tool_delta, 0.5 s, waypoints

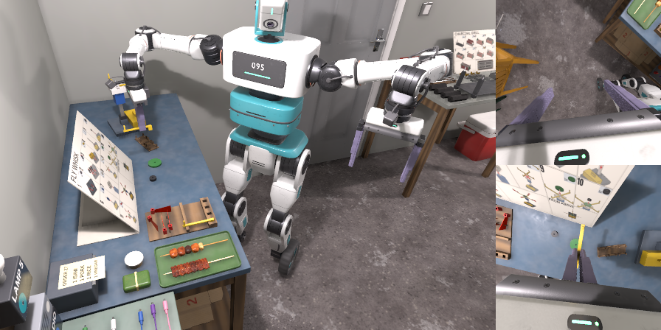R -385 685 1125, 0 100 -1, -46 1 89, 7. L 385 546 723, 0 100 0, -89 0 45, 128. Base. Camera 871, 3 60 80, 100 -5 0

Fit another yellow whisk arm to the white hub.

R526615467499500496493 L500500500500500500500
